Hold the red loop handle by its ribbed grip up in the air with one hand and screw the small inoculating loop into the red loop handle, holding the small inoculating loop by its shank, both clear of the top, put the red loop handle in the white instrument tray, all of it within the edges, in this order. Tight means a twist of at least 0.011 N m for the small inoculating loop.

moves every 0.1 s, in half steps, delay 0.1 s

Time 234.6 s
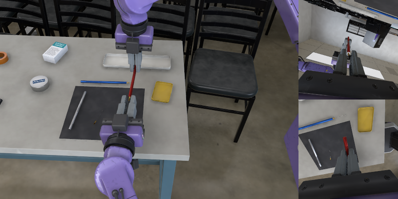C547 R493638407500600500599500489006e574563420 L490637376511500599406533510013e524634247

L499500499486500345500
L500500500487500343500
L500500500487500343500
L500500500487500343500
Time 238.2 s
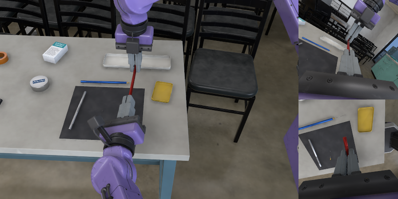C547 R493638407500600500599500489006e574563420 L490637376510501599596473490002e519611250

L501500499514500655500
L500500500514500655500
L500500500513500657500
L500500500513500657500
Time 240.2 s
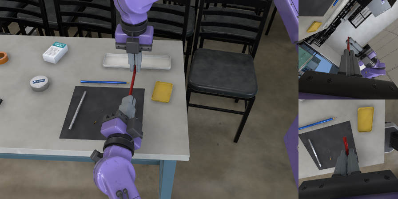C547 R493638407500600499599500489006e574563420 L490637376511501599453412506002e528644250

hold
hold
hold
L501500499501500501500
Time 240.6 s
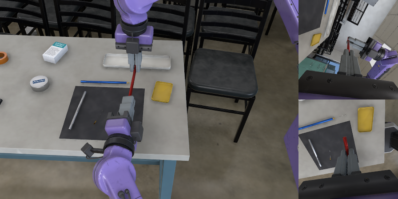C547 R493638407500600500599500489006e574563420 L490637376511501599476403503002e530647252

hold
hold
hold
L500500500500500500511
hold
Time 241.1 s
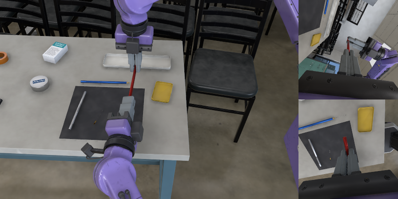C547 R493638407500600500599500490006e574563420 L490637376510500599476403503002e530648252

hold
hold
L500498500500500492500
L500498500494500449500
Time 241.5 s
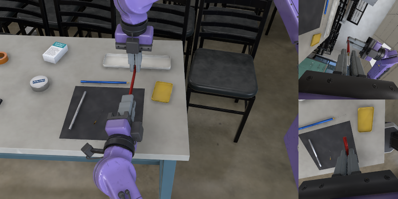C547 R493638407500600500599500489006e574563420 L490637376510500599476403503013e530648252

L500498500492500401500
L500500497488500366500e482466484
L501500499487500349500
L499500499486500345500
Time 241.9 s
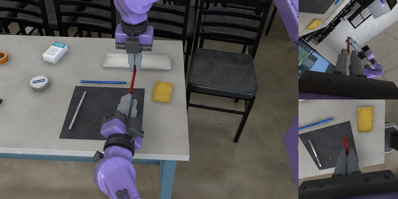C547 R493638407500600500599500489006e574563420 L490637376511500599430429508013e528644250

L500500500487500343500
L500500500486500345500
L500500500486500345500
L499500499484500344500
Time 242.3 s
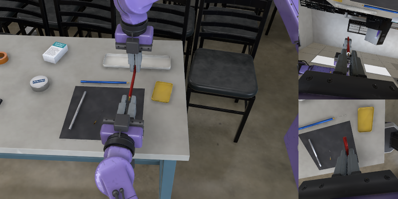C547 R493638407500600500599500489006e574563420 L490637376511500599401511511013e525637248

L499500499486500342500e487458494
L499500499487500343500
L501500499487500343500
L500498500486500345500
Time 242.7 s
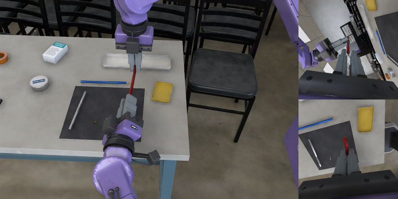C547 R493638407500600500599500489006e574563420 L490637376511500599447585506013e522630247

L500500500486500345500
L500500500486500345500
L500500500487500343500
L500500500487500343500
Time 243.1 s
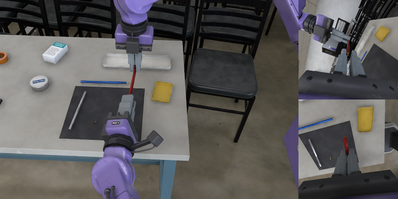C547 R493638407500600500599500489006e574563420 L490637376511500599533594496013e520623247

L500500500486500345500
L500500500484500344500
L501498499484500344500
L501498499487498343500
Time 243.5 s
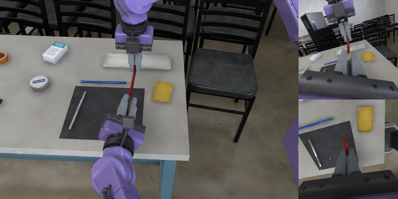C547 R493638407500600500599500489006e574563420 L490637376511500599594533489013e519616249

L500500500487498343500
L500500500487498343500
L500500500486500345500
L500500500486500345500
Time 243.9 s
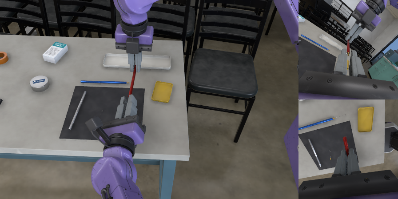C547 R493638407500600500599500489006e574563420 L490637376510500599584447491013e519610250

L500498500486500345500
L500498500486500342500
L500500500486500351500
L500500500491500393500
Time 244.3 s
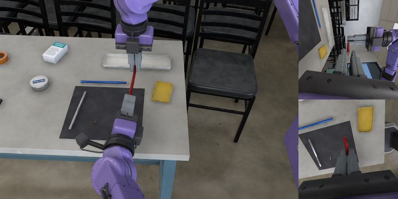C547 R493638407500600500599500489006e574563420 L490637376511500599511401499013e519605253

L500500500494500441487
hold
hold
hold
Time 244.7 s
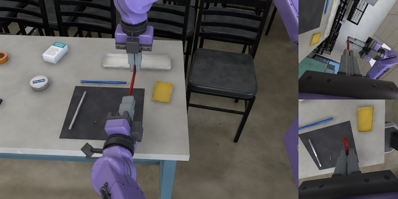C547 R493638407500600499599500489006e574563420 L490637376511500599475403503002e520602254

L500500500502500510500
L500500500506500551500
L500500500510500597500
L500500500512500634500
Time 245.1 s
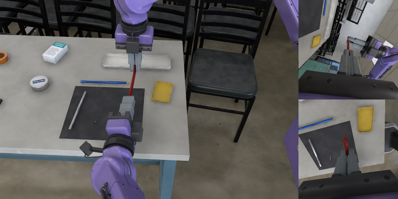C547 R493638407500600500599500489006e574563420 L490637376511500599489401501002e520603254

L501500499514500649500
L501500499514500655500
L500500500514500658500
L500500500514500658500
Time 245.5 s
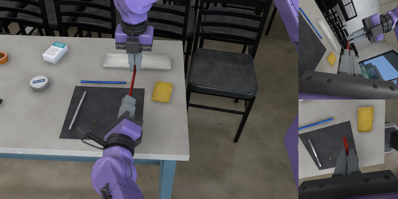C547 R493638407500600500599500489006e574563420 L490637376511500599566425493002e519607252

Re501500501 L500500500513500657500e501540484
L500500500514500655500
L500500500514500655500
L500500500514502658500
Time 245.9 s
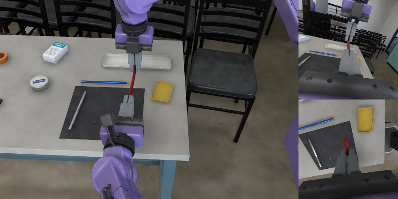C547 R493638407500600500599500489006e574563420 L490637376510500599598517490002e519614249

L500500500514502658500
L500500500513500657500
L500500500514500655500
L500500500514500655500
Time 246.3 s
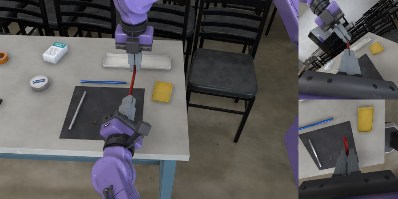C547 R493638407500600500599500489006e574563420 L490637376511500599557582494002e520619248

L500500500513500657500
L500500500513500657500
L500500500513500657500
L500500500513502657500
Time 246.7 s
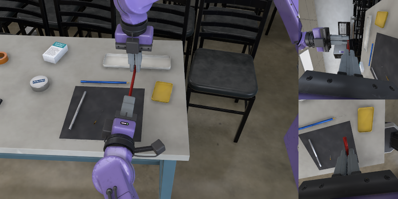C547 R493638407500600500599500489006e574563420 L490637376510501599461592504002e521627247

L500500500513502657500
L500500500516500656500
L500500500516500656500e517552508
L500500500514500655500
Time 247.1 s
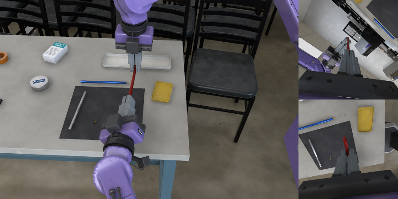C547 R493638407500600500599500489006e574563420 L490637376511500599408537510002e523632247

L500498500513500657500
L500500500513500657500
L500500500514500655500e524550516
L500500500514500655500
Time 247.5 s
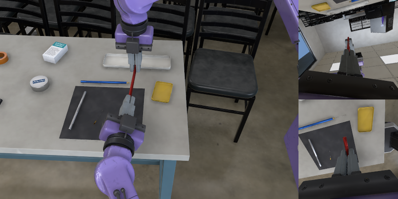C547 R493638407500600499599500489006e574563420 L490637376511501599414451510002e526640249

L500500500514500647500
L500500500510500606500
L500500500506500559500
hold
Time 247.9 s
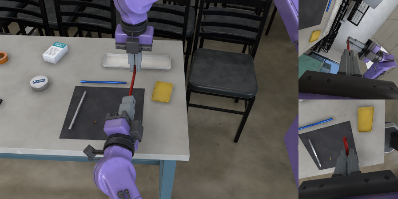C547 R493638407500600500599500489006e574563420 L490637376511501599471404504002e529647251

hold
hold
hold
L500500500500500500511
hold
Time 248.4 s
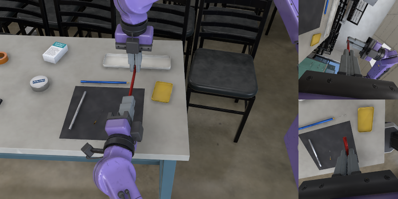C547 R493638407500600500599500489006e574563420 L490637376510500599476403503002e530647252

hold
hold
L501498499497500473500
L501498499494500425500
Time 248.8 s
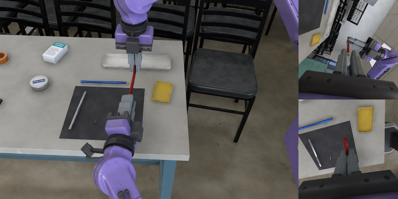C547 R493638407500600500599500489006e574563420 L490637376510500599476403503013e530647252

L501498499491500382500
L500500500488500355500e481464485
L500500500486500348500
L500500500486500345500
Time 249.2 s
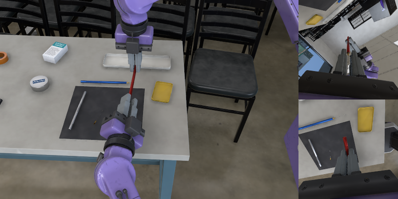C547 R493638407500600500599500489006e574563420 L490637376511500599422437508013e527643250

L500500500486500345500
L500500500486500342500
L499500499486500342500
L499500499486500342500
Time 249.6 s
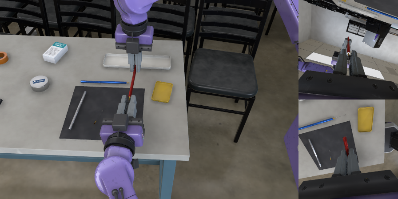C547 R493638407500600500599500489006e574563420 L490637377511500599403522510013e524636248

L500500500486500345500
L500500500486500345500e489462501
L500500500486500345500
L500500497487500343500
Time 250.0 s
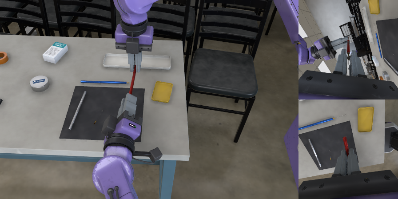C547 R493638407500600500599500489006e574563420 L490637377511500599457590504013e522628247

L501500499487500343500
L500500500487500343500
L500500500486500345500
L500500500486500345500
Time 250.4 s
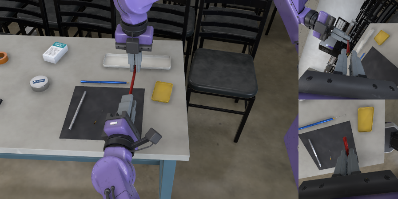C547 R493638407500600500599500489006e574563420 L490637376511500599543590495013e520622247

L500500500486500345500
L500498500486500345500
L500498500486500345500
L500500500484498344500
